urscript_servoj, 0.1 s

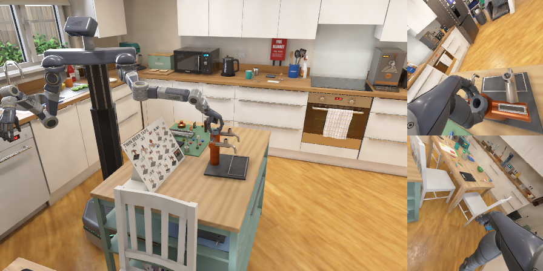R joints 95 24 -43 122 46 -105 -24, 330 -404 255, 0 0 -100, 100 0 0, 96, tips 15 -12 123, 21 106 124, 4 106 125, -13 107 122, -28 104 102. L joints 19 82 90 49 -105 -54 38, 463 687 236, 1 0 -100, 15 -99 0, 34, tips 15 -21 124, 23 -70 125, 6 -70 125, -10 -43 56, -22 -42 51. Torso joints 689. Base. Camera 1889 331 877, -89 18 -42, 20 98 0
servoj([1.6565, 0.4161, -0.7517, 2.1376, 0.7990, -1.8380, -0.4207]) # right
rq_move(0) # right
set_thumb([0.015, -0.012, 0.123]) # right
set_index([0.021, 0.106, 0.124]) # right
set_middle([0.004, 0.106, 0.125]) # right
set_ring([-0.013, 0.107, 0.122]) # right
set_little([-0.028, 0.104, 0.102]) # right
servoj([0.3279, 1.4332, 1.5645, 0.8566, -1.8406, -0.9396, 0.6704]) # left
rq_move(165) # left
set_thumb([0.015, -0.021, 0.124]) # left
set_index([0.023, -0.070, 0.125]) # left
set_middle([0.006, -0.070, 0.125]) # left
set_ring([-0.010, -0.043, 0.056]) # left
set_little([-0.022, -0.042, 0.051]) # left
set_torso([0.689])
set_base([0.000, 0.000, 0.0000])

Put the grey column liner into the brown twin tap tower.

servoj([1.6557, 0.4171, -0.7511, 2.1379, 0.7997, -1.8385, -0.4199]) # right
servoj([0.3274, 1.4226, 1.5639, 0.8556, -1.8347, -0.9323, 0.6748]) # left
rq_move(204) # left
set_thumb([0.016, -0.035, 0.121]) # left
set_index([0.023, -0.063, 0.123]) # left
set_middle([0.006, -0.063, 0.123]) # left
set_little([-0.021, -0.041, 0.051]) # left
